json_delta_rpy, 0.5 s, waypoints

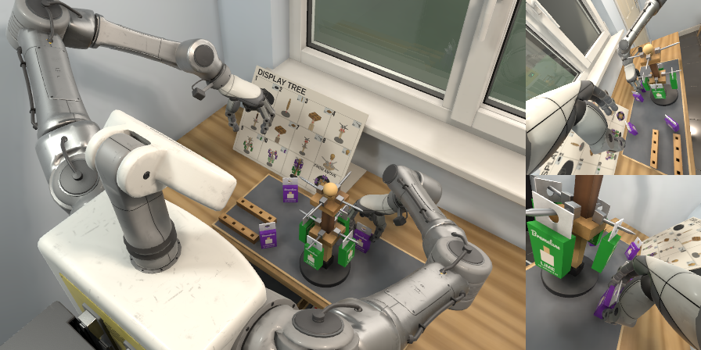R 653 -18 75, -17 0 -99, -2 100 0, 40, tips 14 22 134, 25 78 135, 7 79 135, -11 43 69. L 569 297 353, 0 0 -100, -64 77 0, 53, tips 13 -16 134, 26 -85 136, 7 -86 136, -11 -44 71. Base. Camera -141 -380 1192, 51 47 -72, 63 -77 -5

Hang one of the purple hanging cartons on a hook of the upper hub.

{"right": {"position": {"x": -17.8, "y": -18.1, "z": 51.3}, "rotation": {"roll": -2.1, "pitch": -2.3, "yaw": -15.9}, "grip": 0.24, "thumb": {"thumb_x": 1.0, "thumb_y": 15.3, "thumb_z": -2.9}, "index": {"index_x": -1.0, "index_y": -9.1, "index_z": -0.8}, "middle": {"middle_x": 0.0, "middle_y": -8.1, "middle_z": -1.9}, "ring": {"ring_x": 0.0, "ring_y": 1.0, "ring_z": -5.7}}, "left": {"position": {"x": 0.0, "y": -0.1, "z": 0.1}, "thumb": {"thumb_x": -0.6, "thumb_y": 0.7, "thumb_z": 0.0}, "index": {"index_x": 0.0, "index_y": -0.1, "index_z": 0.0}, "ring": {"ring_x": -0.5, "ring_y": 0.2, "ring_z": -0.6}}, "base": {"forward": 0.1, "left": 0.0, "turn_left": 0.0}}
